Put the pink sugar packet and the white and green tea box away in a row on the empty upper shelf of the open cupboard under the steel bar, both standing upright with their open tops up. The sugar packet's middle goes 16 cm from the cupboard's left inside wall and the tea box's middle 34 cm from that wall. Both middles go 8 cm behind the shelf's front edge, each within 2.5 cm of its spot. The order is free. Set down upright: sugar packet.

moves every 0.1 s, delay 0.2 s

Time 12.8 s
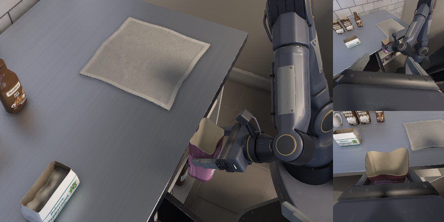C551 R524696377426556537545500589087e572629425 L558630313465556575592505539110e648626290

R502522500e499522500 L501524501e501521500
R501520500e499521500 L501522500e500521500
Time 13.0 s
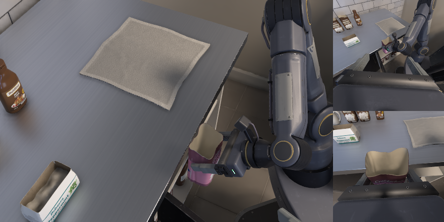C551 R524702377426556537545500589087e571634425 L558636313466556575592504539110e649631290

R501520501e500521501 L501521500e500521500
R501520501e500522501 L501521501e500522500
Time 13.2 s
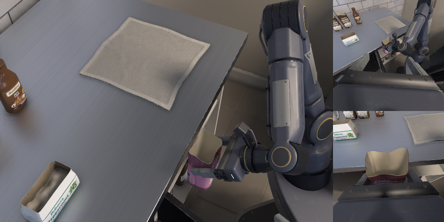C551 R524706377426556537545500589087e571638425 L558641313465556575592504539110e649635290

R501519500e501521501 L501520501e500521500
R501517500e501521501 L501520501e499521500
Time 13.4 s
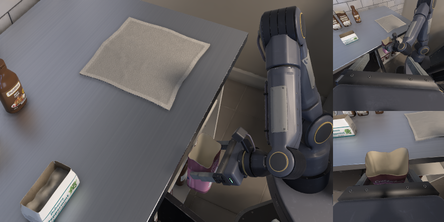C551 R524712377426556537545500589087e571643425 L558646313465556575592505539110e649640289

R502519500e501521501 L501521500e500522500
R501518500e501521501 L501520500e499521500
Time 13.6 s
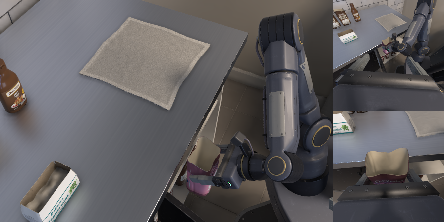C551 R524716377426556537545500589087e571648425 L558650313465556575592505539110e649645290

R501519500e501521501 L502520501e500521500
R501519500e501521501 L501520501e500521500
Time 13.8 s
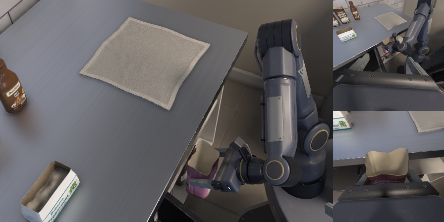C551 R524720377426556537545500589087e571652425 L558655313465556575592505539110e649649289

R502520500e500521501 L501522501e500521500
R501519500e500521501 L501521500e500521500
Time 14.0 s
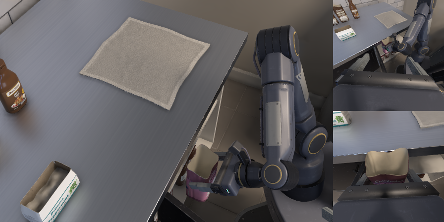C551 R524725377426556537545500589087e571657425 L558659313465556575592505539110e649654289

R501518501e501521501 L501520500e499521500
R501519500e501521501 L501520501e500521500
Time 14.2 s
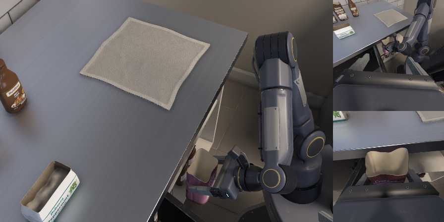C551 R524730377426556537545500589087e571661425 L558664313465556575592504539110e649658290

R501519500e501521501 L501520501e500521500
R501519500e500521501 L501520501e500521500
